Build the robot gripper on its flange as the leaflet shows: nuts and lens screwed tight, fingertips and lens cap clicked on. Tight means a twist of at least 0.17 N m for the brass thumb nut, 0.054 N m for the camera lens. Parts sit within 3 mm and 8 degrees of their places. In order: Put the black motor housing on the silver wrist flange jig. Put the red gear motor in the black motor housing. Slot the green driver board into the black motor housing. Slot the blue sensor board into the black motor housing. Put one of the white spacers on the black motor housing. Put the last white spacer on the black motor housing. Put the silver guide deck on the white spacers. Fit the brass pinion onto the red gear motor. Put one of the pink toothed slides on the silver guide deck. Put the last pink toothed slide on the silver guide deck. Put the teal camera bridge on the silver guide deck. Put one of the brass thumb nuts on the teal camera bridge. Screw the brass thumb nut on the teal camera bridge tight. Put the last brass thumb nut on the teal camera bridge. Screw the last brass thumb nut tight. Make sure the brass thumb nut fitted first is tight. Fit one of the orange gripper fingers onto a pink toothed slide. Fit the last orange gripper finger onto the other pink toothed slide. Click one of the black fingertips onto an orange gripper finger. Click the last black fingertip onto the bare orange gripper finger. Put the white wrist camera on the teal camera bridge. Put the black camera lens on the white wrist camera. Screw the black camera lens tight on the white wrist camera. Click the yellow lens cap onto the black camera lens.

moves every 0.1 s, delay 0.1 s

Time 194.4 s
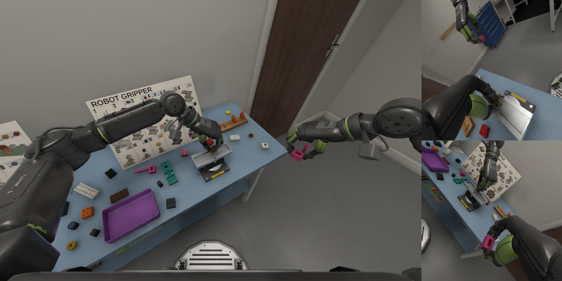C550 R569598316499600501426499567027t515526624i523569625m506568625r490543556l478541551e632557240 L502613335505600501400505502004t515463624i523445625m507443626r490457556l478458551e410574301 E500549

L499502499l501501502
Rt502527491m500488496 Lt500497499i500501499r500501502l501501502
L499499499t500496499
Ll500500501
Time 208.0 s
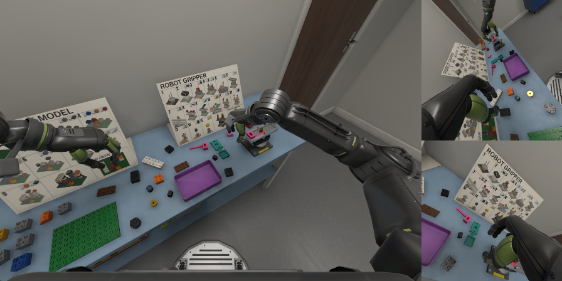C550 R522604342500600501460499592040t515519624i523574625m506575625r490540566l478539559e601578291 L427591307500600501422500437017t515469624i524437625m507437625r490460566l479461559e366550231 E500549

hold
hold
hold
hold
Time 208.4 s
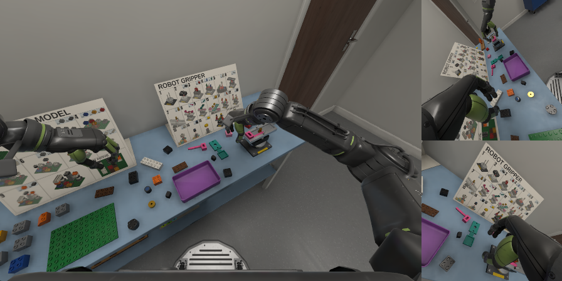C550 R521604342500600500460500592040t515519624i523574625m506575625r490540566l478539559e600578291 L426592307500600501422500437017t515469624i524437625m507437625r490460566l479461559e365550230 E500549

hold
R494506504500501500500t500498500i500502500m500501500
R485513508500502500500
R477520512500503500500
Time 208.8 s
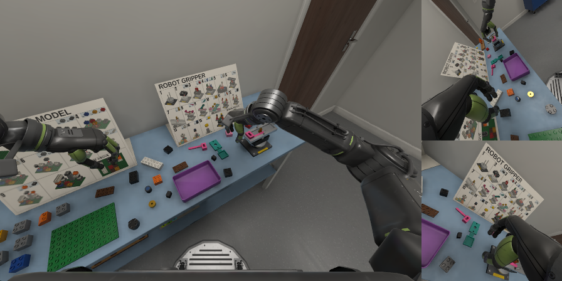C550 R520605343500600500461500592041t515519624i523575625m506575625r490540566l478539559e598579292 L426592307500600501422500437017t515469624i524437625m507437625r490460566l479461559e365550230 E500549

R472524516501504500500
R469527518501504500500
R469528518501504500500
R469528518501504500500
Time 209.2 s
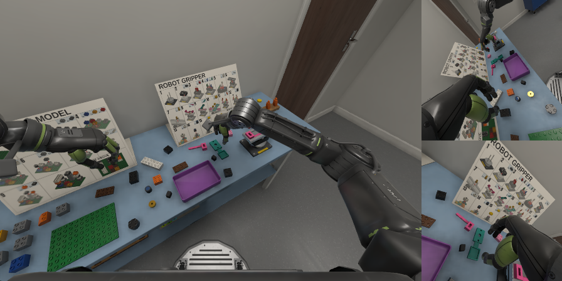C550 R507617351500600500466500594044t514517624i523576625m506576626r490540566l478539559e583585297 L426592307500600501422500437017t515469624i524437625m507437625r490460566l479461559e365550230 E500549

R470529517501504500500
R474529515501504500500
R480528512501503501500
R489524507501502501500
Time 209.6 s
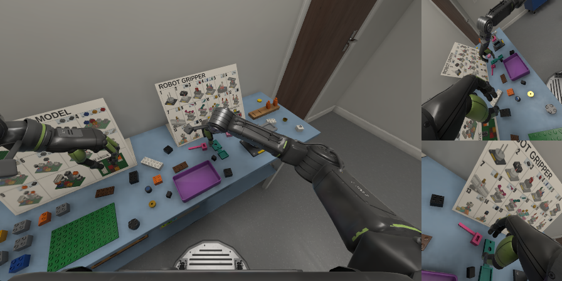C550 R494630359500600500471500596044t514517624i523576625m506576626r490540566l478539559e569590299 L426592307500600501422500437017t515469624i524437625m507437625r490460566l479461559e366550230 E500549

R497517502e494504499
R500510499
R502505499
R501502499
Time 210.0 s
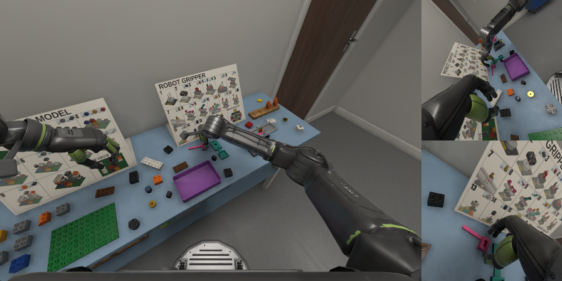C550 R492637360500600501473499596044t514517624i523576625m506576626r490540566l478539559e567592299 L426592307500600501422500437017t515469624i524437625m507437625r490460566l479461559e366550230 E500549

hold
hold
hold
hold
R500506500
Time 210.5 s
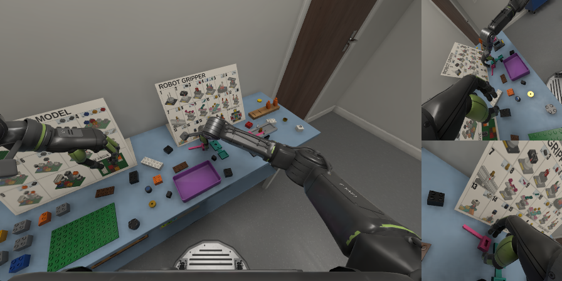C550 R492637360500600501473499596044t514517624i523576625m506576626r490540566l478539559e567592299 L426592307500600501422500437017t515469624i524437625m507437625r490460566l479461559e366550230 E500549

R498512501
R498509500
hold
hold
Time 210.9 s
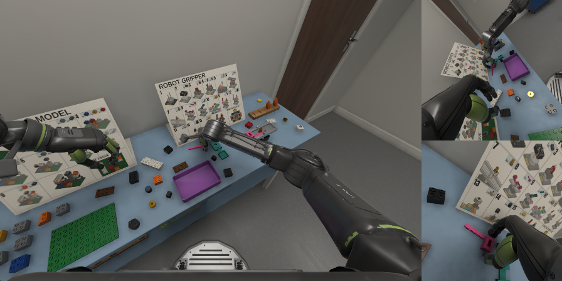C550 R491641360500600501473499596044t514517624i523576625m506576626r490540566l478539559e566593298 L426592307500600501422500437017t515469624i524437625m507437625r490460566l479461559e366550230 E500549

Rt501506500i500494500m500494500
Rt500512500i500488500m500488500
Rt500512500i500488500m500488500
R501499499t500503499i500498499m500498499
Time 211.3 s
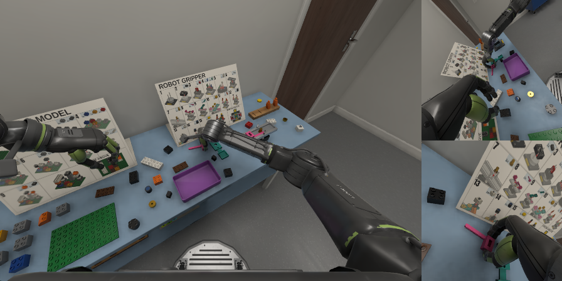C550 R491641360500600501473499596030t515524624i524569626m506569626r490540566l478539559e566593298 L426592307500600501422500437017t515469624i524437625m507437625r490460566l479461559e366550230 E500549

Rt501513497i499496498m500496497r500500498l501501498
Rt503524492i499491497m500491495r500500497
Rt503527491i499488497m500488495l501500497
Rt503527491i498486496m500486495r500500497l500500498
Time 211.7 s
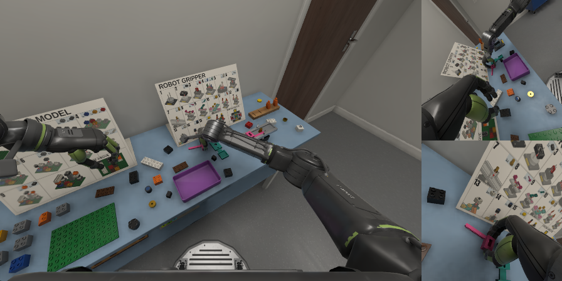C550 R491641360500600501473499596028t515526624i524569625m506569625r490540563l479540557e566593298 L426592307500600501422500437017t515469624i524437625m507437625r490460566l479461559e366550230 E500549

Rr500500497l500500498
Rr500500497l500500498
Rm499486495r500500497l501501498
R501496499
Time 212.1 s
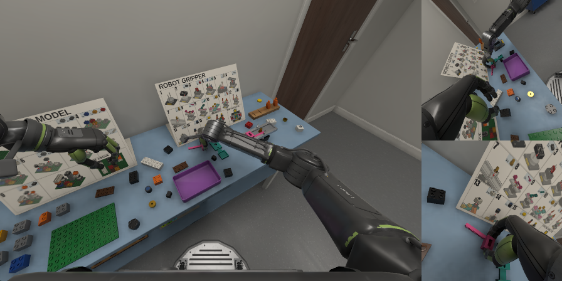C550 R491641360500600501473499596027t515526624i523568625m507568625r490540560l479540555e566593298 L426592307500600501422500437017t515469624i524437625m507437625r490460566l479461559e366550230 E500549

R502485498r500501497l500501498
R505473497500499500500
R517466491500498500500
R529465483500498500500r499501498l500501498
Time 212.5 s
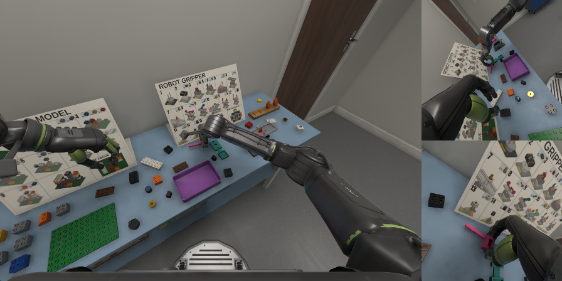C550 R494632358500600501471499596027t515526624i523568625m506568625r491541558l479541553e571590299 L426592307500600501422500437017t515469624i524437625m507437625r490460566l479461559e366550230 E500549

R537465479500498500500
R539466477500497500500e541485493
R540467477499497500500t502527491i499486496r500502499
R541469478499497500500 L500499499
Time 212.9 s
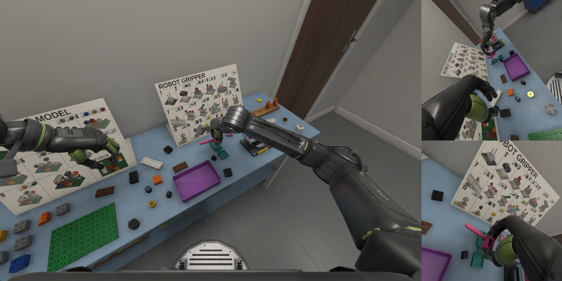C550 R510617349500600502468498595027t515526624i523568625m506568625r490542556l478542551e588585295 L426591307500600501422500437017t515469624i524437625m507437625r490460566l479461559e365550230 E500549

R545472482499496500500
R548477487499496500500
R552483493499497500500
R555489498499497500500
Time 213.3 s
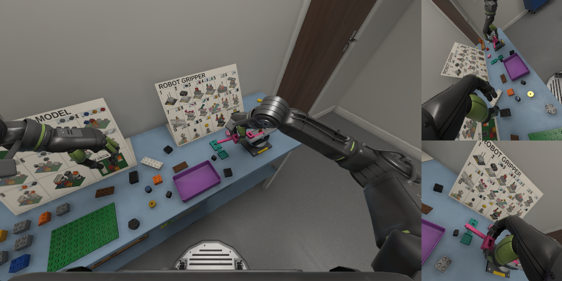C550 R530607344500600501463499593027t515526624i524568625m506568625r490543556l478542551e606579285 L426591307500600501422500437017t515469624i524437625m507437625r490460566l479461559e365550230 E500549

R556494503499496500500
R555497507500496500500e530486470
R553499513500496500500e523485476
R549499521500496500500e513489486
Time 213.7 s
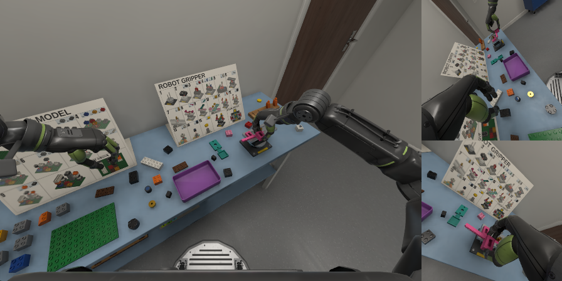C550 R554606347500600501458499591027t515526624i524568625m506568625r490543556l478542551e618573273 L426592307500600501422500437017t515469624i524437625m507437625r490460566l479461559e365550230 E500549

R539499532500496500500e500497501
R529499541500496500500
R520502546500497500500
R515506543500497500500
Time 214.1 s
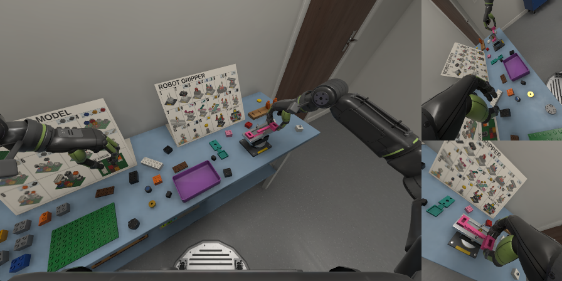C550 R568607364499600500453499588027t515526624i524568625m506568625r490543556l478542551e615573277 L426592307500600501422500437017t515469624i524437625m507437625r490460566l479461559e365550230 E500549

R508511527
R503515510
R501512501
R501506499
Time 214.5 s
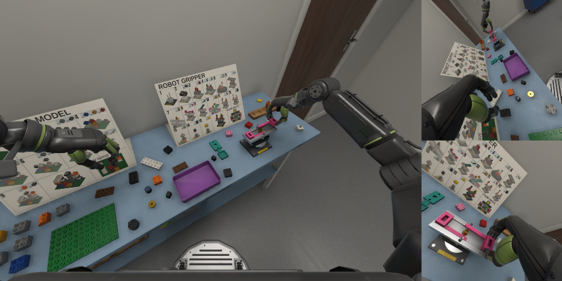C550 R570613371499600500451499587027t515526624i524568625m506568625r490543556l478542551e611575281 L426592306500600501422500437017t515469624i524437625m507437625r490460566l479461559e365550229 E500549

R500502499
hold
hold
hold
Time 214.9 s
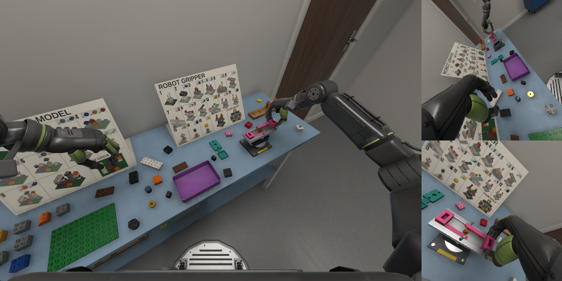C550 R570614372499600501451499587027t515526624i524568625m506568625r490543556l478542551e611575281 L426592307500600501422500437017t515469624i524437625m507437625r490460566l479461559e365550230 E500549

hold
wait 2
R500501500
R498504501500499500500
R498504501
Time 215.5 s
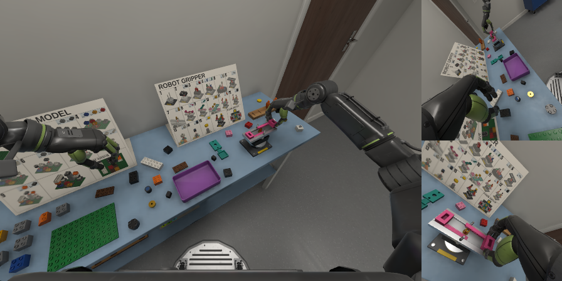C550 R570614372499600501451499587027t515526624i524568625m506568625r490543556l478542551e610576282 L426592307500600501422500437017t515469624i524437625m507437625r490460566l479461559e365550230 E500549

hold
hold
hold
hold
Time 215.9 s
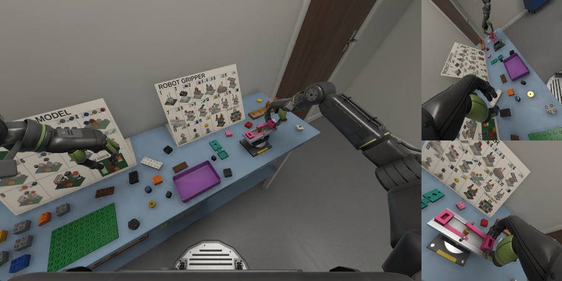C550 R569615372499600501451499587027t515526624i524568625m506568625r490543556l478542551e610576282 L426592307500600501422500437017t515469624i524437625m507437625r490460566l479461559e365550230 E500549

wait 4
R499500499
hold
hold
hold
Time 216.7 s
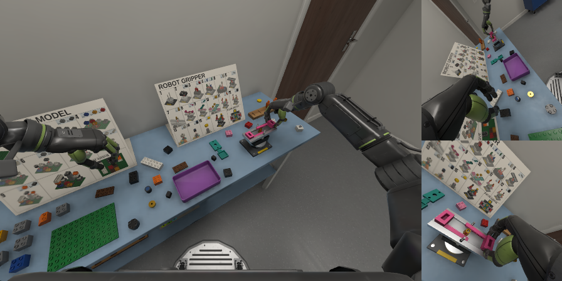C550 R569615372499600500451499587027t515526624i524568625m506568625r490543556l478542551e610576282 L426592307500600501422500437017t515469624i524437625m507437625r490460566l479461559e365550230 E500549

R499498498503500495500
R498498498505500491500
R498498498504500494500
hold
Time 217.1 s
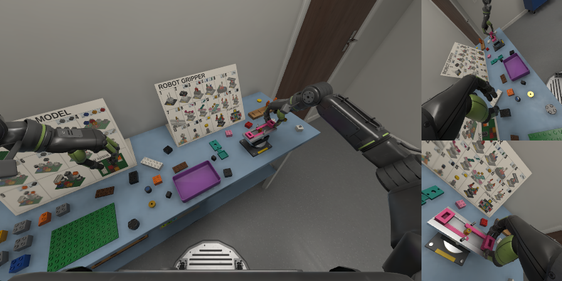C550 R568615372507600505450499587027t515526624i524568625m506568625r490543556l478542551e610576282 L426592307500600501422500437017t515469624i524437625m507437625r490460566l479461559e365550230 E500549

hold
hold
hold
hold
R502499500498500504500
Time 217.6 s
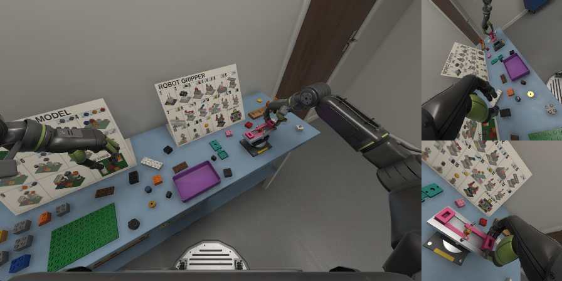C550 R568615372508600505450499587027t515526624i524568625m506568625r490543556l478542551e610576282 L426592307500600501422500437017t515469624i524437625m507437625r490460566l479461559e365550230 E500549

R504499501496500508500
R503500500497500506500
hold
R500499499
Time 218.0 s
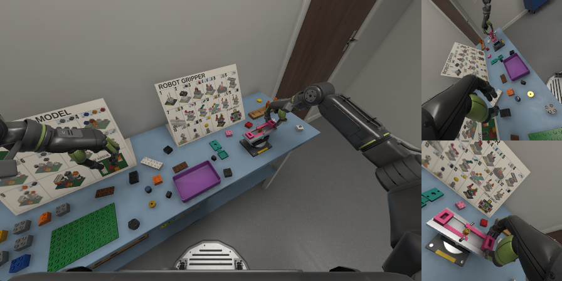C550 R569615372500600501451499587027t515526624i524568625m506568625r490543556l478542551e610576282 L426592307500600501422500437017t515469624i524437625m507437625r490460566l479461559e365550230 E500549

hold
hold
R500499499500501500500
hold
R499500499
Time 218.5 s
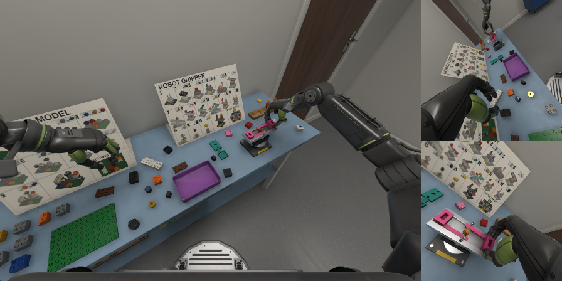C550 R569615373500600501451499587027t515526624i524568625m506568625r490543556l478542551e610576282 L426592307500600501422500437017t515469624i524437625m507437625r490460566l479461559e365550230 E500549

hold
R500501499
R501502499
R501503499t504527491i499487497
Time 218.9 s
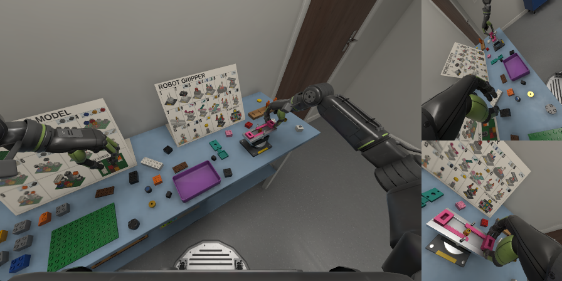C550 R569616373500600501451499587027t515526624i524568625m506568625r490543556l478542551e610577282 L426592307500600501422500437017t515469624i524437625m507437625r490460566l479461559e365550230 E500549

R500502499
R500501499
R500501499
R501500499
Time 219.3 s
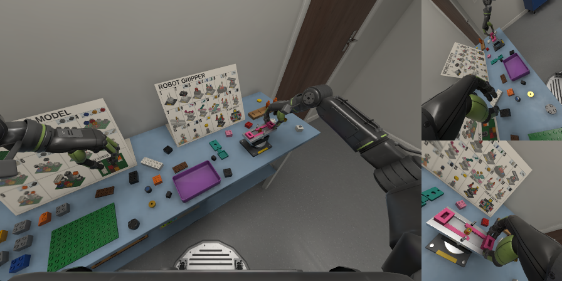C550 R569618372500600501451499587027t516526624i524568625m506568625r490543556l478542551e610577282 L426592307500600501422500437017t515469624i524437625m507437625r490460566l479461559e365550230 E500549

hold
hold
R501498500
hold
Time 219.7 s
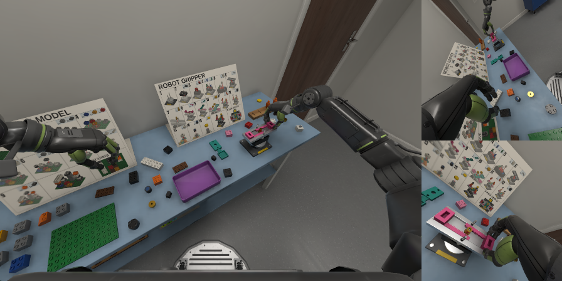C550 R569618373500600501451499587027t516526624i524568625m506568625r490543556l478542551e610577282 L426592307500600501422500437017t515469624i524437625m507437625r490460566l479461559e365550230 E500549

hold
hold
hold
Rt501514496i499493498m499493498
Rt501500500i500499500m500499500
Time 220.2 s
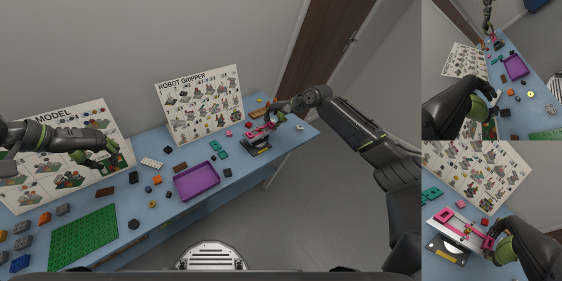C550 R569618373500600501451499587028t516526624i524568625m506568625r490543556l478542551e610577282 L426592307500600501422500437017t515469624i524437625m507437625r490460566l479461559e365550230 E500549

Rt500498500i500502500m500502500
Rt500496500i500504500m500504500
Rt499495500i500506500m500506500r500499502l500499501
Rr500496503l501497503
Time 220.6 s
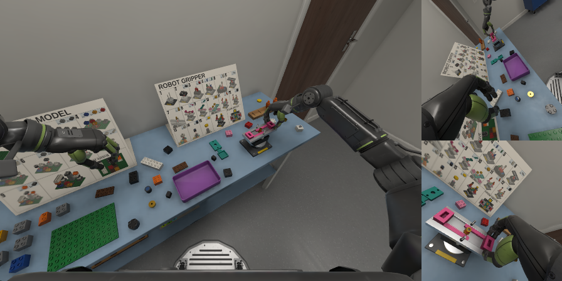C550 R569617373500600501451499587036t516521624i524572625m506572625r490543556l478542551e610577282 L426592307500600501422500437017t515469624i524437625m507437625r490460566l479461559e365550230 E500549

Rt499498500i499502500m500502500r500499505l501498505
Rr500499504
Rr500500507l500500502
Rr500499505l500500503
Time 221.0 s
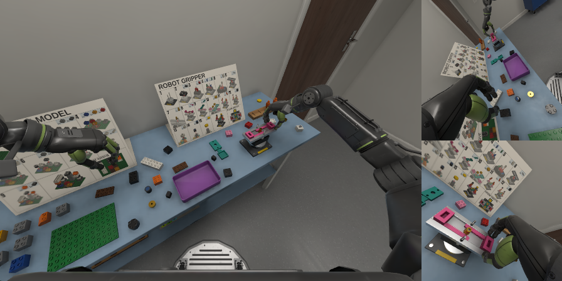C550 R569617373500600501451499587040t515519624i524575625m506574625r490541562l479539556e610577282 L426592307500600501422500437017t515469624i524437625m507437625r490460566l479461559e365550230 E500549

Rr500500504
Rl500500503
hold
R500493498t500495500i500505500m500505500
R499482498
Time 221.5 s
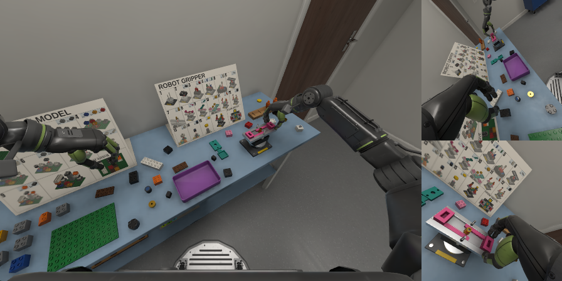C550 R569617373500600501451499587041t515519624i523575625m506574625r490541566l478539559e610577282 L426592307500600501422500437017t515469624i524437625m507437625r490460566l479461559e365550230 E500549

R492477498500505500500
R480482496500514500500m500502500
R469490494500522500500e493496509
R460496493500526500500
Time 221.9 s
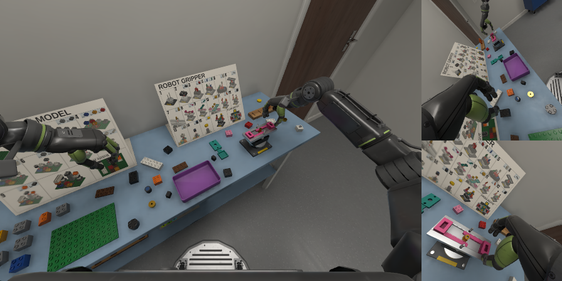C550 R565610372500600501460499592050t515514624i523579625m506579625r490541566l478539559e609575283 L426592307500600501422500437017t515469624i524437625m507437625r490460566l479461559e365550230 E500549

R457498492500528500500
R458499492500530500500
R459499493501532500500
R457499492501532500500
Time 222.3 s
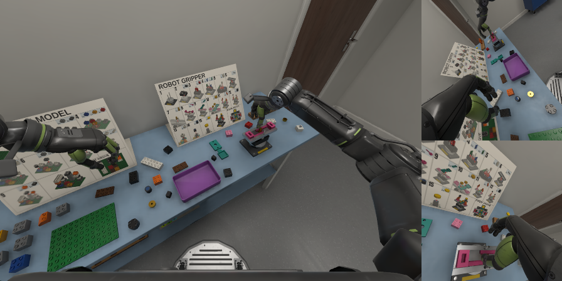C550 R545609369501600501506499600050t515514624i523579625m506580625r490541566l478539559e597577293 L426592307500600501422500437017t515469624i524437625m507437625r490460566l479461559e365550230 E500549

R456501492500532500500
R459506492500532500500
R461513492500530500500
R462522492500527500500e448502512
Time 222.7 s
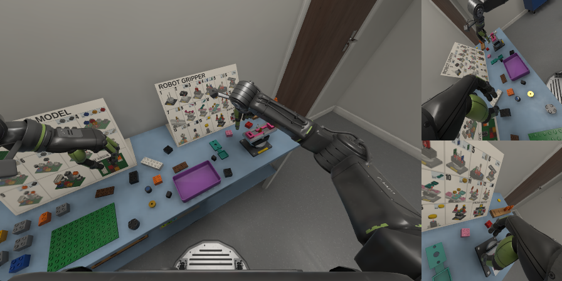C550 R527611366501600501551499586050t515514624i523579625m506580625r490541566l478539559e574580303 L426592307500600501422500437017t515469624i524437625m507437625r490460566l479461559e365550230 E500549

R465530492500524500500e452501508
R470535494500522500500e452507502
R474540494500520500500e453512497
R479539494500517500500e460508495
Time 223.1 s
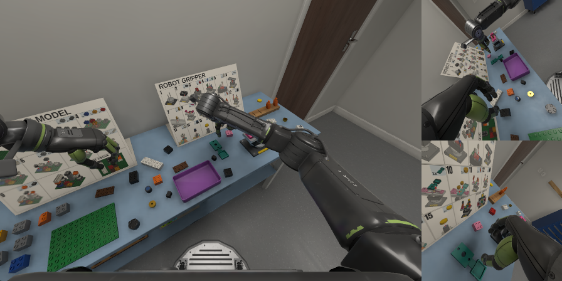C550 R512625364501600500578500562050t515514624i523579625m506580625r490541566l478539559e554583304 L426592307500600501422500437017t515469624i524437625m507437625r490460566l479461559e366550230 E500549

R487533496501511500500e472503497
R494524498501505500500e486499499
R500515499e494497501
R501507500e498497500
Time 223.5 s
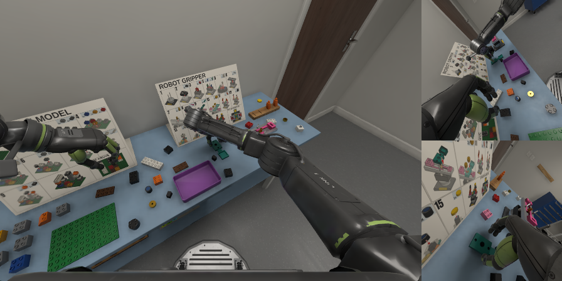C550 R507638362501600500586499551050t515514624i523579625m506580625r490541566l478539559e547583303 L426592306500600501422500437017t515469624i524437625m507437625r490460566l479461559e366550230 E500549

R501502500e497498501
Re499499500
hold
hold
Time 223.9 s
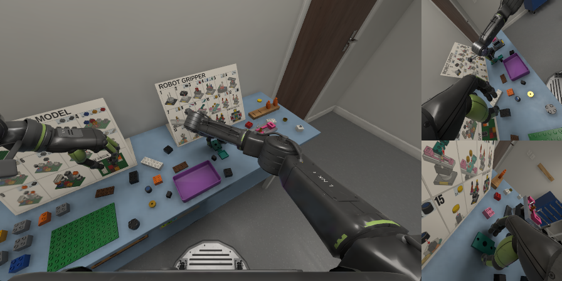C550 R507640363501600500586499551050t515514624i523579625m506580625r490541566l478539559e546583304 L426592307500600501422500437017t515469624i524437625m507437625r490460566l479461559e366550230 E500549

R501499499
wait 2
R500505497500500501500e499499500
R500510496e500498500
R502507497e500499501
hold
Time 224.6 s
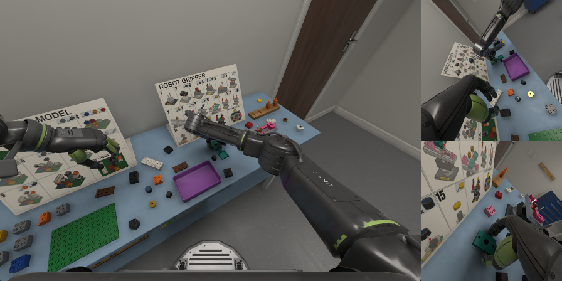C550 R507643362500600500586500551050t515514624i523579625m506580625r490541566l478539559e546582304 L426592307500600501422500437017t515469624i524437625m507437625r490460566l479461559e366550230 E500549

R501499499
hold
Rt500506500i500494500m500494500
Rt500513500i500488500m500488500
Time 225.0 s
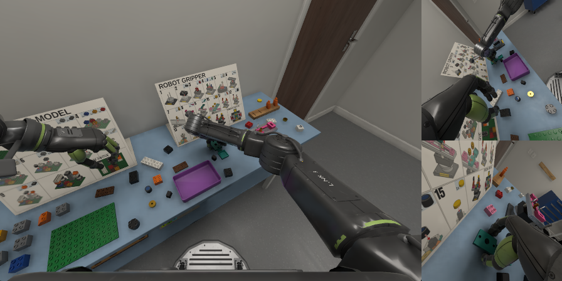C550 R507643362500600500586500551049t515515624i523578625m506579626r490541566l478539559e546582304 L426591307500600501422500437017t515469624i524437625m507437625r490460566l479461559e366550230 E500549

Ri500488500m500488500
Rt500506499i500498499m500497499
Rt502517496i499494498m500494497r500500497l501500498
Rt503530490i498488496m499489494
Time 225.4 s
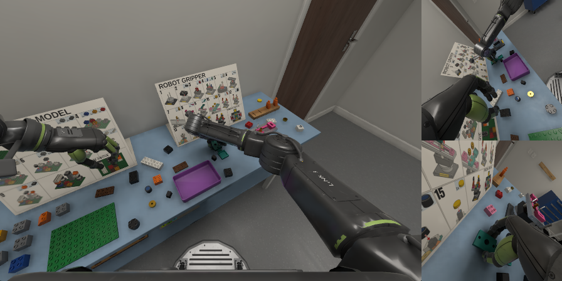C550 R507643362500600500586500551036t515521624i524572625m506573625r490541565l478539559e546582304 L426591307500600501422500437017t515469624i524437625m507437625r490460566l479461559e366550230 E500549

Rt503530490i498486497m499487495r500500497l501501497
Rt503531490i498483496m499484495r500500497
Rt502530490i499482496r500500497l500500498
Rr500500497l500500498
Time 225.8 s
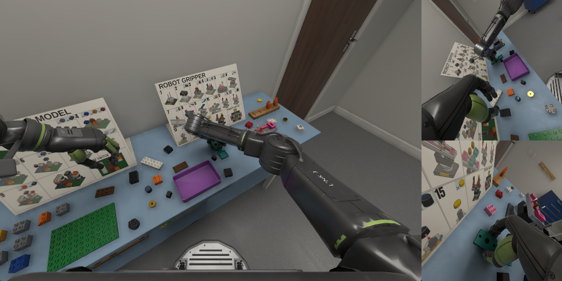C550 R507643362500600500586500551034t516523624i523572625m506572625r490541561l479540556e546582304 L426591307500600501422500437017t515469624i524437625m507437625r490460566l479461559e366550230 E500549

Rr500500497l500500498
hold
Rr500501497l500501498
hold
R502498499
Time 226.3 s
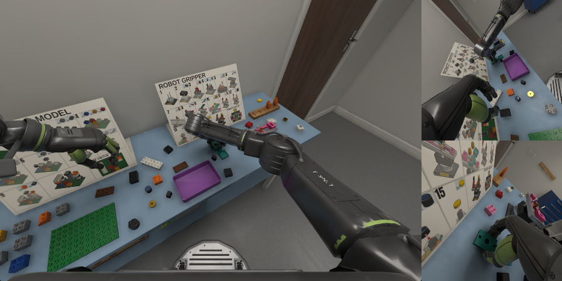C550 R507643362500600500586500551034t515523624i524572625m506572625r490541558l479540553e546582304 L426591307500600501422500437017t515469624i524437625m507437625r490460566l479461559e366550230 E500549

Rt503531489r499501499l500501498
hold
hold
R501486499r500501499 L506509496500503500500t500509500i500491500m500491500
